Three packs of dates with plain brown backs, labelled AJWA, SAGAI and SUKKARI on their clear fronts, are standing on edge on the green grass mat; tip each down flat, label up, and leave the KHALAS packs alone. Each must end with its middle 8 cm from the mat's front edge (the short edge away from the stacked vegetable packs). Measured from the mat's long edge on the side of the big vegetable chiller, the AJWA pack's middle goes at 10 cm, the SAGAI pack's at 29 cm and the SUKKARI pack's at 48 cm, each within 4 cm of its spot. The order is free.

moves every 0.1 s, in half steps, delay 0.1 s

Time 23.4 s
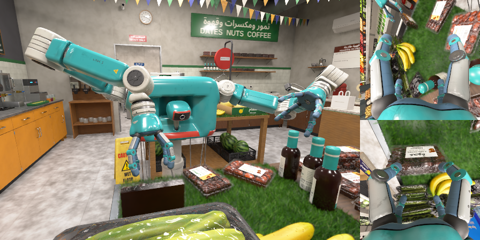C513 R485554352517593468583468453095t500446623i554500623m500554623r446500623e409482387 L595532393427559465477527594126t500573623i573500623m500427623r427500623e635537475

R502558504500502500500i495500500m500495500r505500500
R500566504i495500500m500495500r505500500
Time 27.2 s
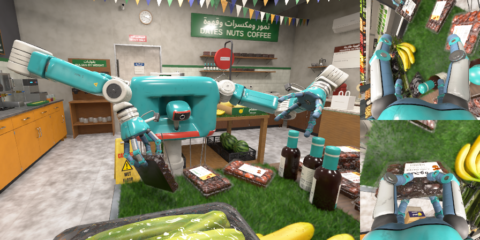C513 R478560373543589484485489402046t500473622i527500623m500532622r468500622e389488393 L595532393427559465477527594126t500573623i573500623m500427623r427500623e635537475

R484530541556548462500e449542525
R486540537550532463500e453546523
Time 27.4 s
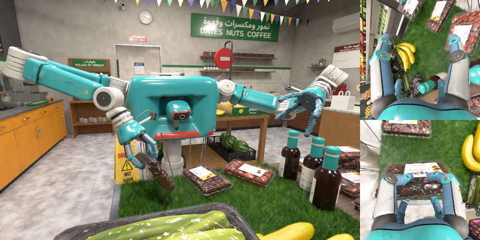C513 R476563378553585493466513407045t500473622i527500623m500532622r468500622e383492395 L595532393427559465477527594126t500573623i573500623m500427623r427500623e635537475

R487546533540516466500
R489544525527502473500
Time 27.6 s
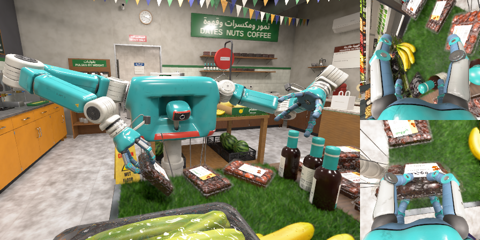C513 R475568382563578501460534415045t500474622i527500623m500532622r468500622e378497398 L595532393427559465477527594126t500573623i573500623m500427623r427500623e635537475

R492536519514496481500
R495520512505496490500
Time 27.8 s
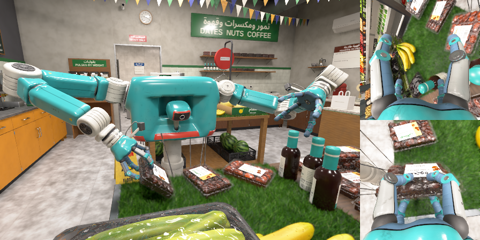C513 R474573384570571507463544418045t500474622i527500622m500532622r468500622e375503399 L595532393427559465477527594126t500573623i573500623m500427623r427500623e635537475

R497504506500498496500
hold
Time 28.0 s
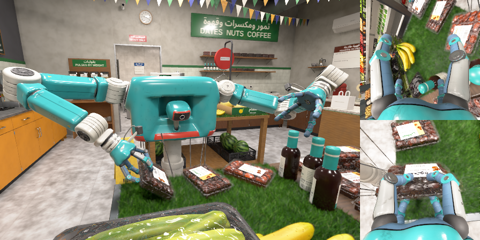C513 R474575385571570509465546418045t500474622i527500622m500532622r468500622e374506400 L595532393427559465477527594126t500573623i573500623m500427623r427500623e635537475

Ri484501493r517501495
Rt500493500i504500500m500500499r501500500
Rt500487502i509500502m500507501
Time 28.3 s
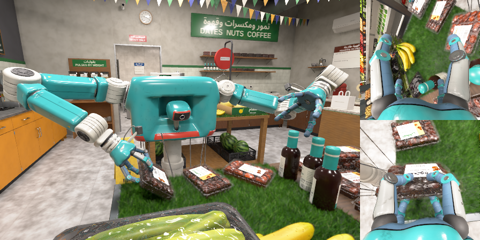C513 R474575385571569509465546418045t500474622i527500622m500532622r468500622e373507400 L595532393427559465477527594126t500573623i573500623m500427623r427500623e635537475

R500494504500500498500t500487502
Rt500486501i509500501m500508500
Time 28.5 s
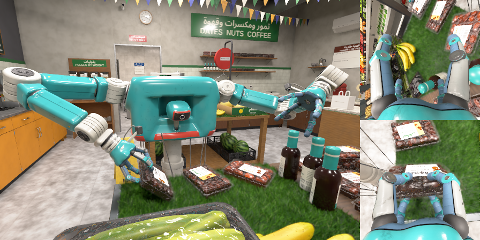C513 R474575385572569509465546418052t500469623i530500623m500534622r467500623e373507400 L595532393427559465477527594126t500573623i573500623m500427623r427500623e635537475

R500500502t500486500i509500501m500506500r503500499
Rt500486500i509500501r504500499
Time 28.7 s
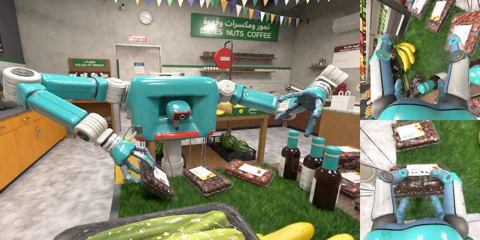C513 R474575385572569509466546418068t500458624i536500624m500539623r466500623e373507400 L595532393427559465477527594126t500573623i573500623m500427623r427500623e635537475

Rt500486499i509500501r505500499
Rt500489499i509500500r506500498
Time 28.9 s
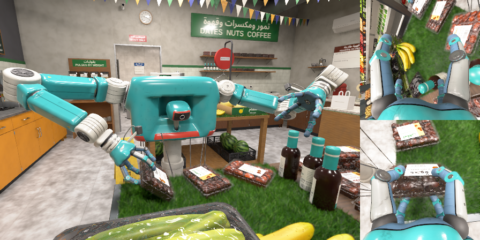C513 R474575385572569509466546418079t500449624i542500625m500541623r466500623e373507400 L595532393427559465477527594126t500573623i573500623m500427623r427500623e635537475

Rt500491499i509500500
Rt500493499i509500499m500500499r506500498
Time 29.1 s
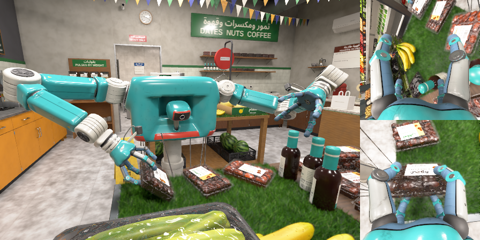C513 R474575385572569509466546418085t500444623i545500625m500542623r467500623e373507400 L595532393427559465477527594126t500573623i573500623m500427623r427500623e635537475

Rt500495499i509500499r506500498
Rt500495500i509500499r505500499
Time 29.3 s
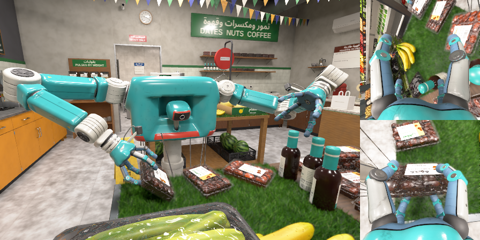C513 R474575385572569509466546418090t500439623i550500625m500542623r468500622e373507400 L595532393427559465477527594126t500573623i573500623m500427623r427500623e635537475

R500496502i509500498
Rt500497500i509500498r503500500
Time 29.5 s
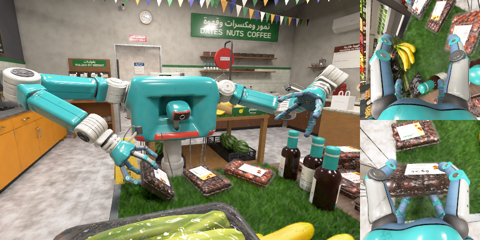C513 R474575385572569509466546418092t500436622i555500624m500542622r469500622e373507400 L595532393427559465477527594126t500573623i573500623m500427623r427500623e635537475

R496500500t500496500i509500498r501500501
R488506499502500502500t500495500i509500498r500500501
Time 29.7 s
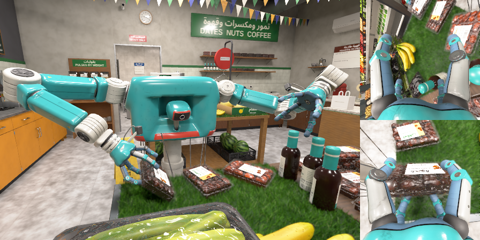C513 R474575385572569509466546418095t500434623i560500623m500542622r470500622e373507400 L595532393427559465477527594126t500573623i573500623m500427623r427500623e635537475

R480516496504502502500t500496499i509500497r499500500
R476526496504502502500t500495498i509500497r500500499
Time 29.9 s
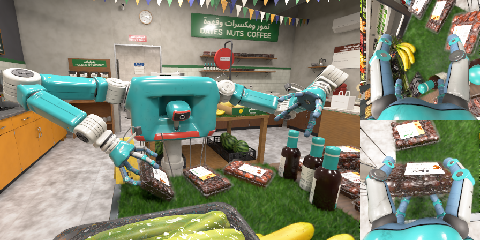C513 R473576385572569509465547419098t500431623i565500622m500542622r468500623e373507400 L595532393427559465477527594126t500573623i573500623m500427623r427500623e635537475

R478532496503502506500t500494498
R484532496503502510500t500496499i505500498r501500498
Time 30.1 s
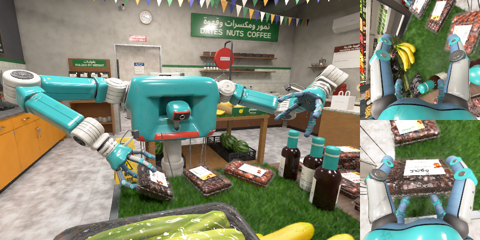C513 R471579384571570509464547419100t500429622i570500621m500542622r466500623e372509401 L595532393427559465477527594126t500573623i573500623m500427623r427500623e635537475

R490526497501502512500t500497500i504500499r503500499
R494518499501502512500t500497499r505500498
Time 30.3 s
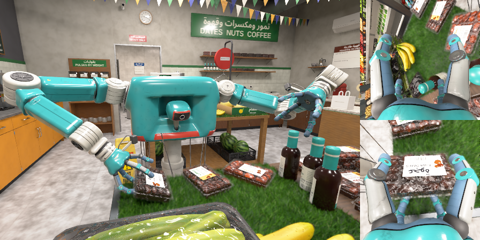C513 R469583383569572510462547420104t500425621i574500620m500542622r465500623e372510400 L595532393427559465477527594126t500573623i573500623m500427623r427500623e635537475

R492510499498500516500t500496499r507500499
R486502497498500522500t500496498i503500499r508500498
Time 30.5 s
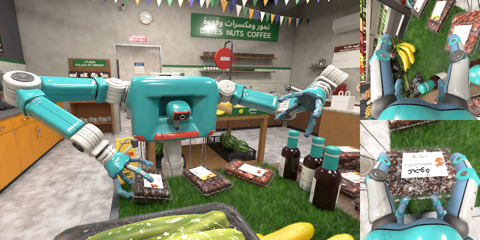C513 R468586383566575509460545421105t500423621i576500619m500542622r466500622e374510399 L595532393427559465477527594126t500573623i573500623m500427623r427500623e635537475

R482498496498500522500t500496498
R478498496496502520500t500496498i503500499r505500499e511474495
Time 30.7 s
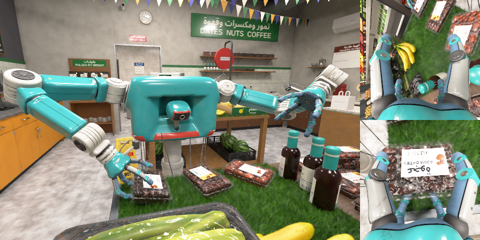C513 R467587383560580509456541420108t500421620i577500619m500542622r469500622e375508398 L595532393427559465477527594126t500573623i573500623m500427623r427500623e635537475

R474494495496500516500r502500500e504476500
R474488495499500512500i502500499r498500501
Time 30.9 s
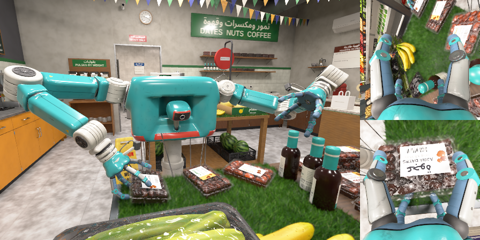C513 R464587382554584507453537420110t500418618i579500618m500542622r471500621e376505397 L595532393427559465477527594126t500573623i573500623m500427623r427500623e635537475

R480476496499500508500t500498499i502500500r495500502
R484468498499500506500t500498499r492500502
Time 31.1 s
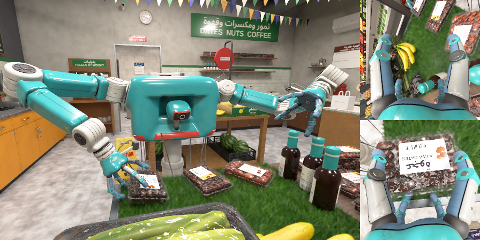C513 R462586381550586507452534419112t500417618i580500618m500542622r471500622e376503398 L595532393427559465477527594126t500573623i573500623m500427623r427500623e635537475

R492474501t500497499i502500500m500500501r494500501
Rt500497498i502500499r499500500
